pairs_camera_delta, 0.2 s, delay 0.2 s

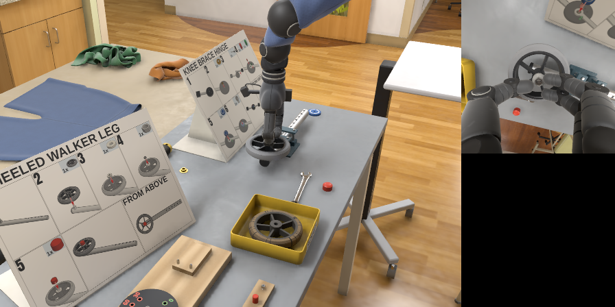R 111 -39 1371, 0 86 51, 19 -50 85, 13, tips 0 -19 158, 15 18 160, -15 17 160. Base. Camera 1585, 1 -86 -51

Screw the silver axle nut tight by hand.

position x=+0 y=+0 z=+1 rotation rx=+0.0 ry=-4.3 rz=-2.6 grip=-1 thumb thumb_x=+0 thumb_y=+0 thumb_z=+0 index index_x=+0 index_y=+0 index_z=+0 middle middle_x=+0 middle_y=-1 middle_z=+0 | base forward=+0 left=+0 turn_left=+0.0
